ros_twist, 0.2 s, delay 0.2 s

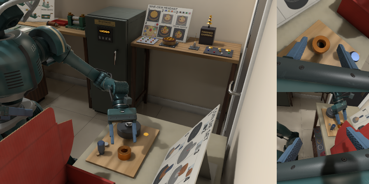R 300 -214 264, 27 81 -51, 91 -4 42, 110. L 542 17 73, 40 -64 -65, -85 -53 1, 74. Camera 865 -624 700, -34 80 -50, 92 40 3

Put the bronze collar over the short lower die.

right_twist: {linear: {x: 0.000, y: 0.000, z: 0.000}, angular: {x: 0.00, y: 0.00, z: 0.00}}
right_gripper: {position: 0.110}
left_twist: {linear: {x: 0.030, y: -0.045, z: -0.067}, angular: {x: 0.00, y: 0.00, z: 0.00}}
left_gripper: {position: 0.074}
